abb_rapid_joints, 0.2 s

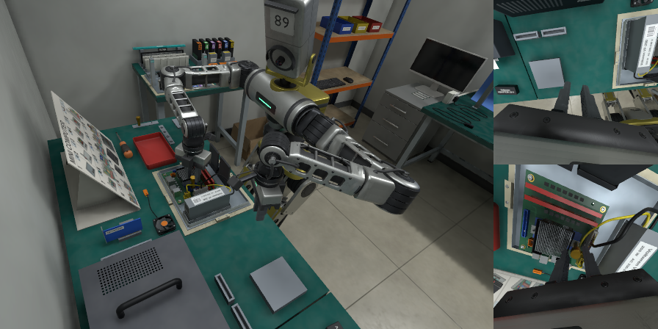R joints 89 13 -94 98 -92 86 -129, 388 15 91, 0 0 -100, -56 83 0, 25. L joints 127 78 -110 121 105 -100 23, 340 330 219, 0 0 -100, -34 -94 0, 21. Torso joints 373. Base. Camera 677 675 777, -47 -60 -64, -84 52 13
T_ROB_R: MoveAbsJ [89.2,12.9,-94.0,98.2,-91.5,86.0,-128.7], vmax, fine, tool0;
T_ROB_R: g_MoveTo 25.4;
T_ROB_L: MoveAbsJ [127.4,77.7,-110.1,120.5,105.1,-100.0,23.1], vmax, fine, tool0;
T_ROB_L: g_MoveTo 20.7;
Set_torso [372.6];
Set_base [0.0,0.0,0.0];

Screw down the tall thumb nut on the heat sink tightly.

T_ROB_R: MoveAbsJ [89.3,12.9,-93.9,98.3,-91.4,86.1,-128.8], vmax, fine, tool0;
